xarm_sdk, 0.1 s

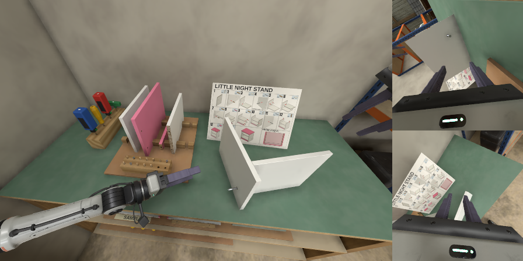R 460 -363 358, 46 -13 -88, -82 -45 -36, 36. L 429 49 101, 54 -82 -21, 18 36 -91, 75. Base. Head 6 43. Camera 152 8 587, 72 7 -69, 10 -100 0
right.set_servo_cartesian([459.6, -362.7, 357.6, -157.5, -18.6, -68.6])
right.set_gripper_position(238)
left.set_servo_cartesian([428.9, 49.3, 100.7, -103.2, 20.2, -151.2])
left.set_gripper_position(497)
base.move(0.0, 0.0, 0.0)
head.move(5.7, 43.4)

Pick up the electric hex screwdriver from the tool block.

right.set_servo_cartesian([459.6, -362.6, 357.7, -157.5, -18.7, -68.6])
left.set_servo_cartesian([436.7, 73.7, 109.9, -104.0, 12.8, -145.5])
base.move(0.0, -0.1, 0.0)
